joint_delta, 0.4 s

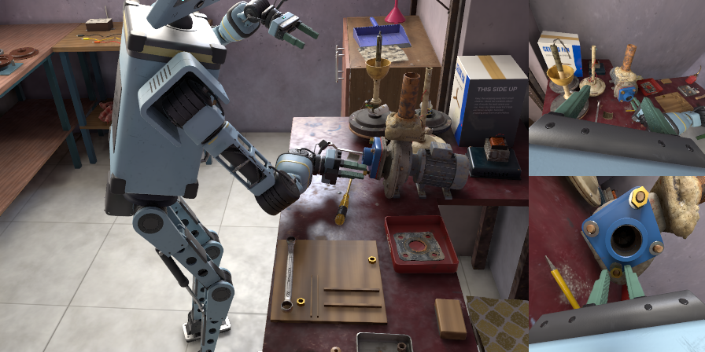R joints 53 18 -78 84 -42 -87 -159, 561 -147 836, 91 -39 -15, 7 -22 97, 27. L joints 65 55 -28 130 -110 57 14, 491 167 1180, 64 -67 -39, -72 -69 0, 90. Torso joints 473. Base. Camera -49 -1456 1773, 18 82 -55, 97 -25 -6

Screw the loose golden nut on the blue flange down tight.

R496500505501496504521486 B500500500
